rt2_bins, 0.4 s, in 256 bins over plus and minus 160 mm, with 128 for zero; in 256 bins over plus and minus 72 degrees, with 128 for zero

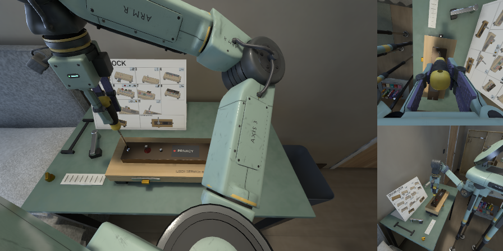R 407 315 283, 0 0 -100, 88 48 1, 31. Base. Head 22 48. Camera 229 30 534, 62 25 -74, 37 -93 0

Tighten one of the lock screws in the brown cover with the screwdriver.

0 127 129 128 128 128 216 255 128 128 128 128 128
